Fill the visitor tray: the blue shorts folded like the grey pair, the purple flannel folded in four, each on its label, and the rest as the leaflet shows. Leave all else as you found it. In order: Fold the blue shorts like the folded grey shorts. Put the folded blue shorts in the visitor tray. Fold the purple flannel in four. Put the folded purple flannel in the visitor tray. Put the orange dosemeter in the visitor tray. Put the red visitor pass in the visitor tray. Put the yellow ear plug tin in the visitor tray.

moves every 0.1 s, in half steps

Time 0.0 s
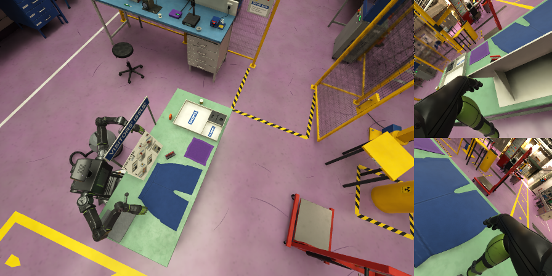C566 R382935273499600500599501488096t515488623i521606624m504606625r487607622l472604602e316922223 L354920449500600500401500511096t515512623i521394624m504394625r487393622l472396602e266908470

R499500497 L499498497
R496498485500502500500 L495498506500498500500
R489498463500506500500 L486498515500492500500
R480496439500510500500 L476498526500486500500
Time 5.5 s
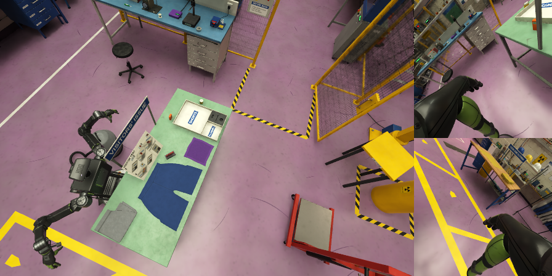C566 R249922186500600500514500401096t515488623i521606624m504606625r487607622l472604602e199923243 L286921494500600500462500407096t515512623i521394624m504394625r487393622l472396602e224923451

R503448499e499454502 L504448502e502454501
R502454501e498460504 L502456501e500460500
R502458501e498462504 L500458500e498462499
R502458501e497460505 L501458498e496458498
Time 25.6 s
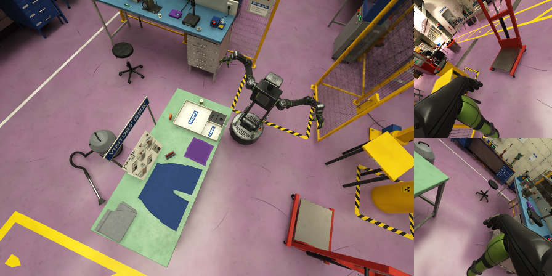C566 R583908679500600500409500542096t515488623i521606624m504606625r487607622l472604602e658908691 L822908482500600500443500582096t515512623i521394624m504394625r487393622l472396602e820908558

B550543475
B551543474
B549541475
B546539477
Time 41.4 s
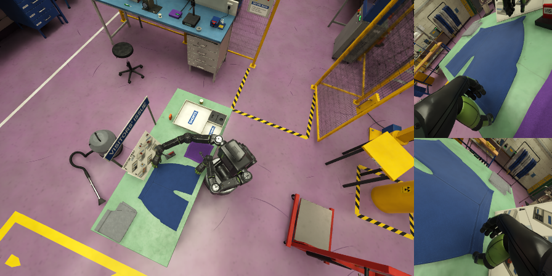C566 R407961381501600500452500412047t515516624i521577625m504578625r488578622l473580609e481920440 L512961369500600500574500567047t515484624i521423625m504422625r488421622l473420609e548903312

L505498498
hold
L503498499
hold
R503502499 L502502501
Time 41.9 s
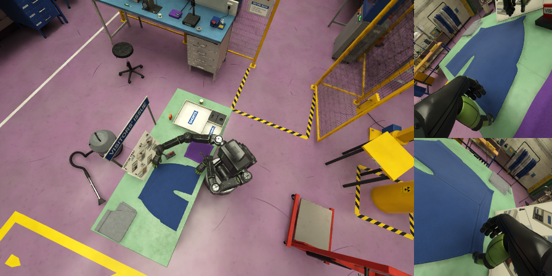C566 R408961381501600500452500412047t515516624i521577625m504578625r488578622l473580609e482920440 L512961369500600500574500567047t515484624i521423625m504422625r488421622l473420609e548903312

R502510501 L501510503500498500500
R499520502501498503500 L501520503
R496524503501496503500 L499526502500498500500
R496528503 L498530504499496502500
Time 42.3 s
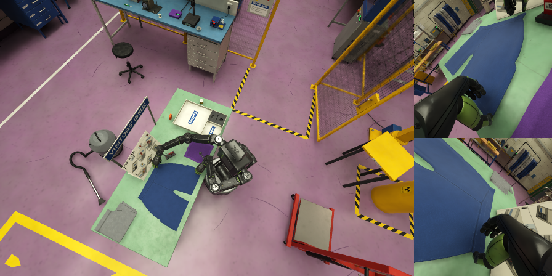C566 R407965382500600500453500412047t515516624i521577625m504578625r488578622l473580609e482922439 L512965369501600500573499568047t515484624i521423625m504422625r488421622l473420609e547906313

R498530504500498500500 L500530504e494542508
R498524504500496500500 L500526504500498500500e498550504
R499516502 L501518503502498501500e500540504
R502508501 L502508501e500524504
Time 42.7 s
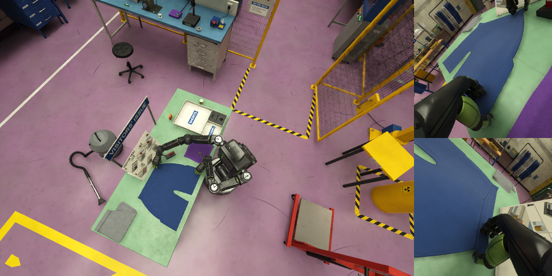C566 R406971382500600500455500411047t515516624i521577625m504578625r488578622l473580609e482924437 L511971370500600500572500570047t515484624i521423625m504422625r488421622l473420609e546914314

hold
L503502499
hold
hold
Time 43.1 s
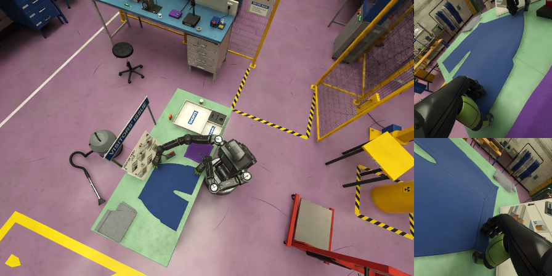C566 R406972383500600500455500411047t515516624i521577625m504578625r488578622l473580609e482924437 L511972370500600500572500570047t515484624i521423625m504422625r488421622l473420609e547915314

hold
R503498499
R503500499 L503500499
R504502500 L503502499
R504502500 L503504499
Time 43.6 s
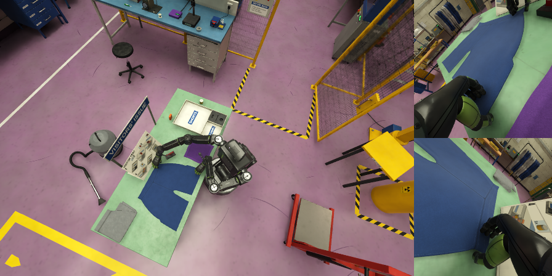C566 R406972383500600500455500411047t515516624i521577625m504578625r488578622l473580609e482924437 L511972370500600500572500570046t515484624i521423625m504422625r488421622l473420609e547915314

R503502499 L502504501
R503502499
R503502499 L504504500
R504502502 L503502499i500499500
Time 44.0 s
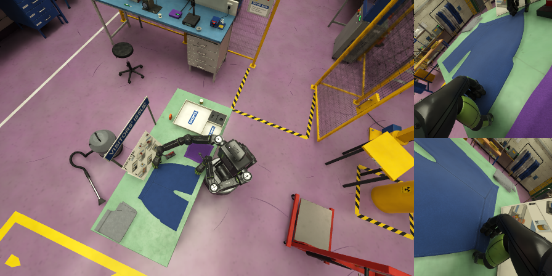C566 R406973382500600500455500411046t515516624i521577625m504577625r488578622l473580609e482924437 L511972370499600500572501570046t515484624i521423625m504422625r488421622l473420609e547916314

R504502500
Ri500501500
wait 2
Rt500505500i500496500m500496500r500495500l500496500 Lt500495500i500504500m500504500r500505500l500504500
Ri500495500
Rm500495500r500495500l500496500 Li500505500m500504500r500505500l500504500
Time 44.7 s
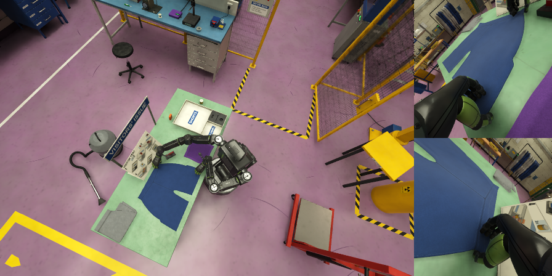C566 R406973382499600500455499411041t515519624i521575625m504575625r488575622l473577609e482925437 L511972370499600500572501570041t515481624i521425625m504425625r488425622l473423609e547916314

Rt500504500i500495500m500496500r500495500l500496500 Lt500496500i500505500m500504500r500505500l500504500
Ri500495500m500496500r500495500l500496500 Lm500504500r500505500l500504500
R503502504t500503500i500495500m500496500r500495500l500496500 Lt500497500i500505500m500504500r500505500l500504500
Rt500504500i500495500m500496500r500495500l500495500 Lt500496500i500505500m500504500r500505500l500505500
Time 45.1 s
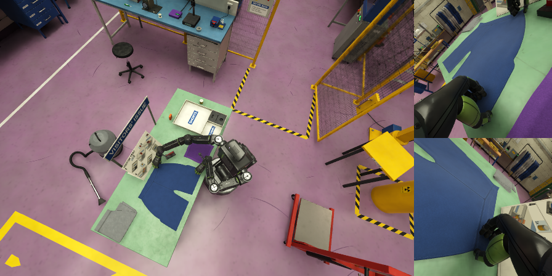C566 R406973382499600499455499411033t515523624i521570625m504571625r488569622l473573609e482925437 L511972370499600500572501570034t516477624i521429625m504428625r488431622l473427609e547916314

Ri500495500m500496500r500495500 Li500505500m500504500r500505500l500505500
Rt500504500i500495500m500496500r500495500l500495500 Lt499496500i500505500m500504500r500505500l500505500
R504504502t500504500i500494500m500501501r500494500l500495500 Lt499496500i500506500m500505500r500505500l500505500
Rt500504500i500494500r500494500l500495500 Lt500496500i500506500m500505500r500505500l500505500
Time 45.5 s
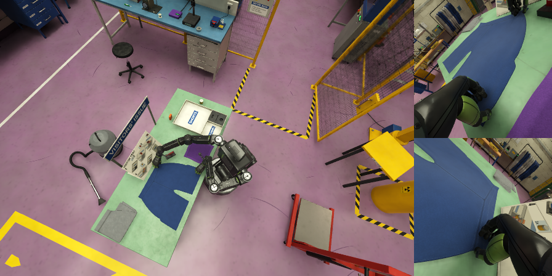C566 R406973382499600499455499411025t516526624i521566626m504567625r488563622l472567609e482925436 L511972370499600500572501570025t515473624i521433626m504433625r488437622l472433609e547916314

Rt499505500i500494500r500494500l500494500 Lt500496500i500506500m500505500r500505500l500506500
R503504504t499505500i500493499m500502500r500494500l500494500 Lt500496500i500507499m500505500r500505500l500506500
Rt500505500i500492499r500494500l500494500 Lt500496500i500508499m500505500r500505500l500506500
Rt500506500i500497499r500494500l500494500 Lt500496500i500507499m500505500r500505500l500506500
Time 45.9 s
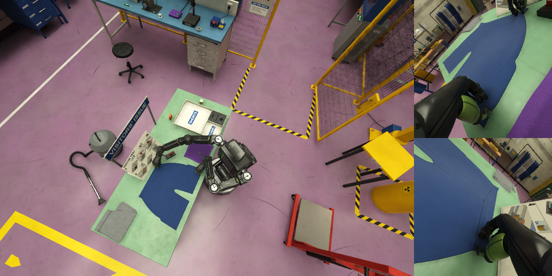C566 R406973382499600499455499411019t515531625i521562626m504568625r488555622l472560609e482924436 L511972370499600500572501570015t515468624i521438626m504438625r488443622l472441609e547916314

R503502504t500506499r500494500l500494500 Lt500495500i500506500m500505500r500506500l500506500
Rt500506499r500494500l500494500 Lt500495500i500507500m500505500r500506500l500506500
Rt499506499l500494500 Lt500495500i500507500m500506500r500506500l500506500
Rt499505500l500495500 Lt500495500i500509499m500506500r500505500
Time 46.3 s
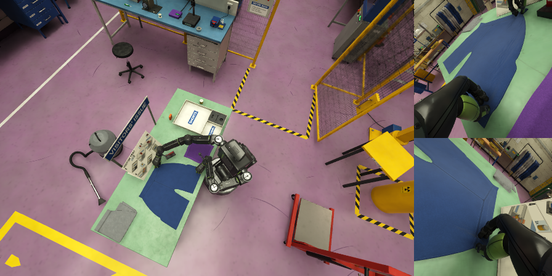C566 R406973382500600500455499411015t516536624i521562626m504569625r487548622l472552610e482924436 L510972370499600500572501570005t515463625i521443627m504443626r487450622l472448610e547916314

Rt499505500 Lt500494500i500509498m500507499
Rt499505500 Lt500494500i500508498m500502499
Rt499506500 Lt500492499
Rt499507499 L506504501t499491499
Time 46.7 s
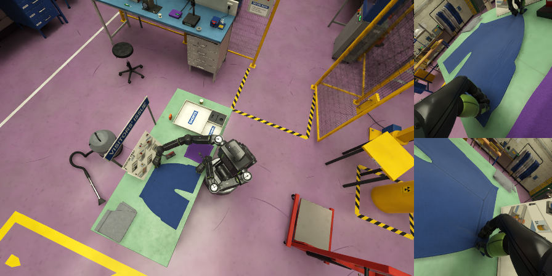C566 R406973382500600500455500411012t516539625i521562626m504569625r488547622l472549610e482924436 L511972370499600500572501570000t516460626i522451625m504444626r487453622l472450610e547916314

Rt500510497i499494499m500498500r500512499l500507500 L504502500t500487496i499505498m500506498
Rt502524489i499487495m500494498l501512500 Lt502474488i498513495m501511496
Rt504535481i499479492m500490497 Lt504460479i496521489m501517493
Rt504537479i499478491m500491497r500503500 Lt506462479i495522489
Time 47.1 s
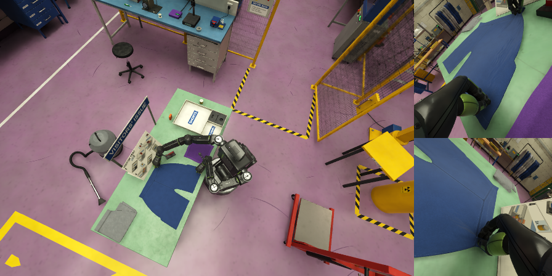C566 R406973382500600500455500411001t516546623i521560625m504565624r488558621l473559610e482924436 L511972370500600500572500570000t514450622i524454624m504447626r487453622l472450610e547916314

Rt504531481 Lt506468482i494517491l501501500
L504502500i496518490
Rt504530482
hold
Rl500499500
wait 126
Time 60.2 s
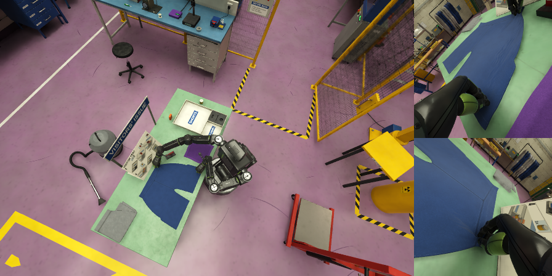C566 R405973382500600500455499411000t516548622i523561625m504562623r487559621l473560610e482924436 L511972370499600500572500570000t512448622i521454624m503447626r487453622l473451610e547916314

L506492501498498499500t507471483r500499500l500499500
L508484502497498501500t505486492i499506497m501503497r499491501l497491501
L505480503496500503500t503518502i500483502m501485500r499478502l497476502
L504482502496500503500t503535503i501469502m500473500r500471501l499469500
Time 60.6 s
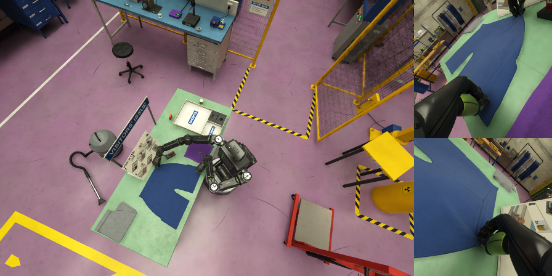C566 R405973382500600500455499411000t516548622i523561625m504562623r487559621l473560610e482924436 L512969370499600498571502570000t512450621i521450624m503439626r486439624l470436612e546914315

L503486504496500503500t503539503i502467502m500478500r500472499l502474499
L504490506496500505500t502531501i499476500m501485499r501484498
L504494506i498489499m501493499r501492498l502494499
L504498506498500504500t500506500i498496499
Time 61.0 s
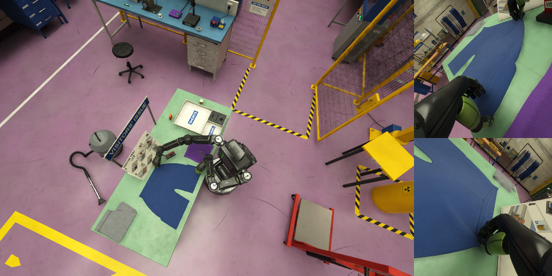C566 R405973382500600500455499411000t516549622i523561625m504562623r487559621l473560610e482924436 L512968372496600496571506570055t515488624i521418625m504418625r488417622l472416610e545913317

L503500504498500504500
L503502504496500505500
L503502504
L503502504496500503500
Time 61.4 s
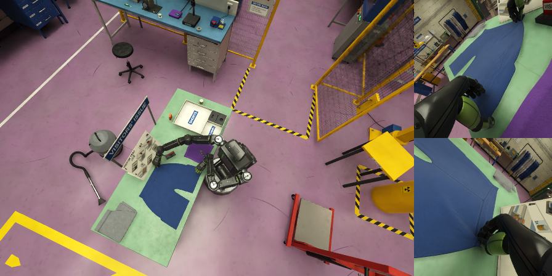C566 R405973382500600500455499411000t516549622i523561625m504562623r487559621l473560610e482924436 L512969372494600493571509570058t515490625i521417625m504417625r488417621l473415610e545913319

L504504502
L503506499
L503506499
L501506498e501514498
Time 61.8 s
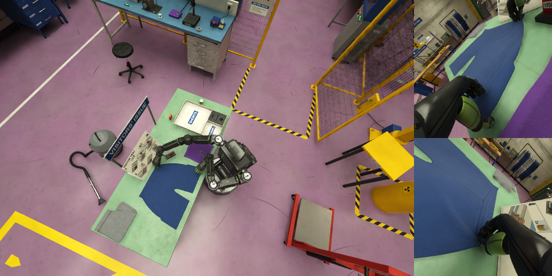C566 R405973382500600500455499411000t516549622i523561625m504562623r487559621l473560610e482924436 L512970373493599493571510570058t515490625i521417625m504417625r488417621l473415610e545914319

L502508501e502524496
L502508501e502526501
Le501514503
hold
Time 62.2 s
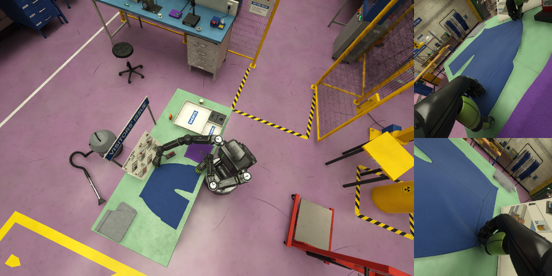C566 R405973382500600500455499411000t516549622i523561625m504562623r487559621l473560610e482924436 L512972373493600493571510570058t515490625i521417625m504417625r488417621l473415610e545918319

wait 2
L503500499
L501502498
L501504498
L501506498
R504502502 Lt500499500
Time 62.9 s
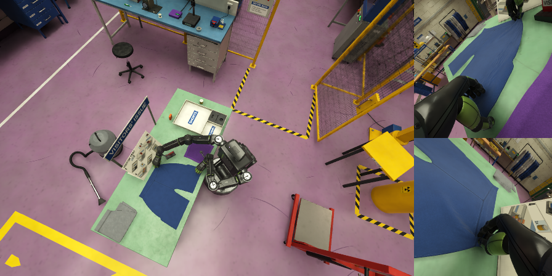C566 R406973382500600500455499411000t516549622i523561625m504562623r487559621l473560610e482924436 L512972373493600493571510570058t515490624i521417625m504417625r488417621l473415610e545919319

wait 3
Lt501498500
hold
L503504499
hold
hold
L501506498
L501508498500500500500t501498500
L502508496504500497500
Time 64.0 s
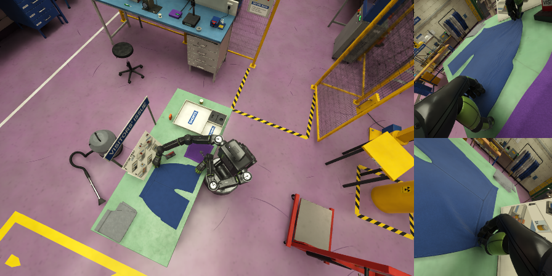C566 R406973382500600500455499411000t516549622i523561625m504562623r487559621l473560610e482924436 L512972373494600494571509570058t515490624i521417625m504417625r488417621l473415610e545919319

L502510496504500497500
L501508498502500496500
L501508498502500496500
L501510498
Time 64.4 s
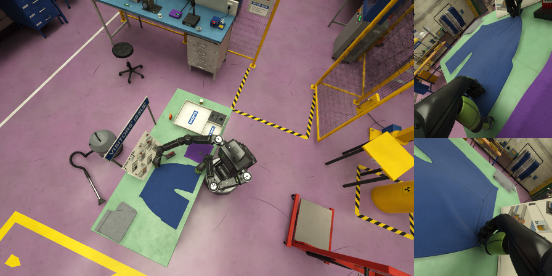C566 R406973382500600500455499411000t516549622i523561625m504562623r487559621l473560610e482924436 L512973373497600497571504570058t515490624i521417625m504417625r488417621l473415610e546920317

L503508499500500500500t501497501
L503508499
Lt502497501
L503510499
hold
Lm500500501
Li501499501
Lt502497500
Lt501495500i500505500m500505500r500505500l500503500
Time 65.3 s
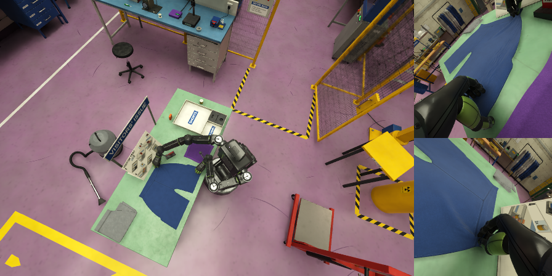C566 R406973382499600500455499411000t516549622i523561625m504562623r487559621l473560610e482924436 L512972373498600498572503570058t515489625i521417626m504417625r488417621l473415610e546920317

Lt500496500i500504500
Li500504500m500505500r500505500l500503499
Li500505500m500505500r500505500l500503499
L503508499i500505500m500505500r500505500l500503500
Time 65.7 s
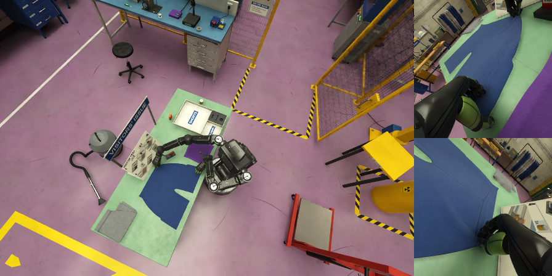C566 R406973382500600500455499411000t516549622i523561625m504562623r487559621l473560610e482924436 L511972373498600498572503570054t514490625i521421626m504421625r488422621l473419609e546920317

Lt501500500i500506500m500505500r500505500l500506500
Li500506500m500505500r500505500l500506500
Li500506500m500505500r500505500
Li500507500m500506500r500505500l500505500
